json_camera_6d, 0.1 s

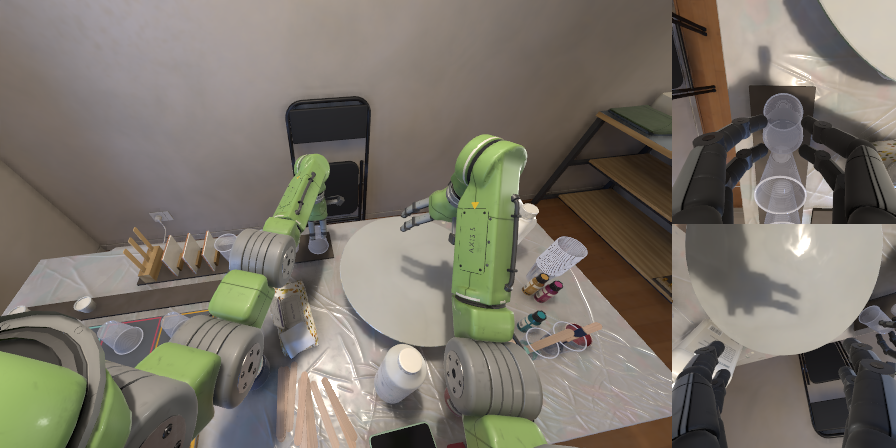R 242 1 627, 3 36 93, -99 -12 8, 126, tips 18 -74 147, 18 74 147, -18 74 147, -18 -74 147. L -64 20 876, 0 66 75, 16 74 -65, 36, tips 18 26 146, 18 -26 146, -18 -26 146, -18 26 146. Base. Camera 777, 0 -66 -75
{"right": {"position": [0.242, 0.001, 0.627], "rotation": [-0.136, 0.925, -0.354, -0.990, -0.116, 0.078], "gripper": 0.126, "thumb": [0.018, -0.074, 0.147], "index": [0.018, 0.074, 0.147], "middle": [-0.018, 0.074, 0.147], "ring": [-0.018, -0.074, 0.147]}, "left": {"position": [-0.064, 0.020, 0.876], "rotation": [0.987, -0.121, 0.103, 0.158, 0.744, -0.649], "gripper": 0.036, "thumb": [0.018, 0.026, 0.146], "index": [0.018, -0.026, 0.146], "middle": [-0.018, -0.026, 0.146], "ring": [-0.018, 0.026, 0.146]}, "base": [0.000, 0.000, 0.000]}

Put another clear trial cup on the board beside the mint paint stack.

{"right": {"position": [0.242, 0.001, 0.627], "rotation": [-0.136, 0.925, -0.354, -0.990, -0.115, 0.079], "gripper": 0.126, "thumb": [0.018, -0.074, 0.147], "index": [0.018, 0.074, 0.147], "middle": [-0.018, 0.074, 0.147], "ring": [-0.018, -0.074, 0.147]}, "left": {"position": [-0.064, 0.021, 0.878], "rotation": [0.987, -0.121, 0.103, 0.159, 0.745, -0.648], "gripper": 0.032, "thumb": [0.018, 0.025, 0.146], "index": [0.018, -0.024, 0.146], "middle": [-0.018, -0.024, 0.146], "ring": [-0.018, 0.024, 0.146]}, "base": [0.000, 0.000, 0.000]}
